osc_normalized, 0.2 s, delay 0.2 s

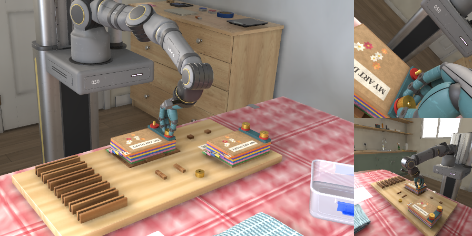R 513 12 84, 0 1 -100, -100 9 0, 13, tips 14 27 104, 20 53 105, 4 53 105. Base. Camera 1417 -647 600, -73 56 -39, 59 81 4

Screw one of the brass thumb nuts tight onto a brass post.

[0.002, 0.004, 0.001, 0.000, 0.000, 0.086, 0.58, 0.008, -0.016, 0.001, -0.006, 0.008, 0.001, -0.009, 0.015, 0.001, 0.000, 0.000, 0.000]
